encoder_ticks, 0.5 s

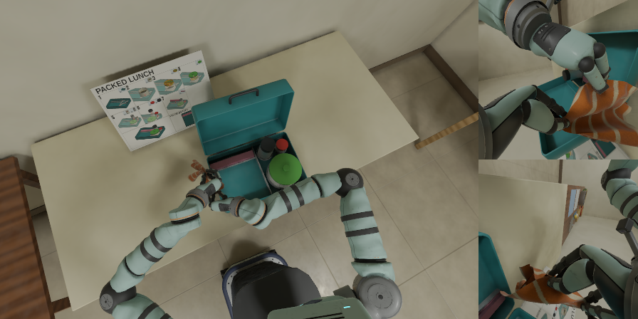R joints 96 39 -77 113 49 -62 24, 534 78 943, 78 0 -63, -1 100 0, 0, tips 12 30 104, 18 42 105, 3 42 105. L joints 73 56 -40 115 78 -66 -16, 587 81 1013, 77 1 -63, -1 100 -1, 0, tips 13 -30 105, 18 -41 105, 3 -42 105. Torso joints 171. Base. Camera 359 97 1823, 28 -15 -95, -35 -94 5
3143,2496,1170,3334,2608,1343,2324,0,12,30,104,18,42,105,3,42,105,2878,2686,1594,3353,2932,1296,1864,0,13,-30,105,18,-41,105,3,-42,105,171,0,0,2048

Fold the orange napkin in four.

3098,2440,1166,3323,2417,1283,2347,0,14,42,101,17,36,103,4,38,103,2802,2717,1643,3438,2770,1361,1838,0,13,-43,100,17,-34,102,4,-38,103,171,0,0,2048
